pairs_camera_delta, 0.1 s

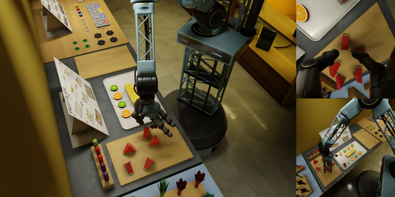R -5 124 1234, 0 66 75, 94 26 -23, 32, tips 0 -29 175, 30 122 160, 0 27 178, -30 125 157. Base. Camera 1129, 0 -66 -75

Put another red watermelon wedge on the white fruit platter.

position x=-1 y=+7 z=+10 rotation rx=+0.0 ry=+0.0 rz=+0.1 grip=-6 thumb thumb_x=+0 thumb_y=+4 thumb_z=+0 index index_x=+0 index_y=+3 index_z=-3 middle middle_x=+0 middle_y=-5 middle_z=+0 ring ring_x=+0 ring_y=-1 ring_z=+1 | base forward=+0 left=+0 turn_left=+0.0
